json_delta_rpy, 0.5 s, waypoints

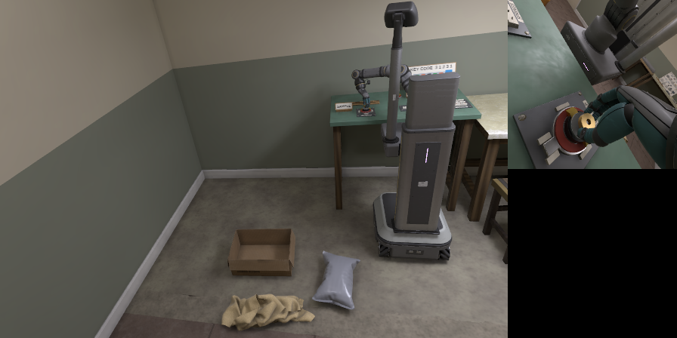R 376 269 53, 0 0 -100, -94 -35 0, 21, tips 12 23 104, 20 56 105, 5 56 105. Base. Camera -1815 417 948, 81 27 -52, 22 -96 -16

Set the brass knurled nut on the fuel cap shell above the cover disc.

{"arm": {"position": {"x": -0.6, "y": -0.5, "z": -0.8}, "rotation": {"roll": 0.1, "pitch": 0.0, "yaw": -63.8}, "grip": 0.07, "thumb": {"thumb_x": 2.0, "thumb_y": 11.0, "thumb_z": -3.0}, "index": {"index_x": -1.0, "index_y": -6.5, "index_z": -2.2}, "middle": {"middle_x": 0.0, "middle_y": -5.5, "middle_z": -2.0}}}
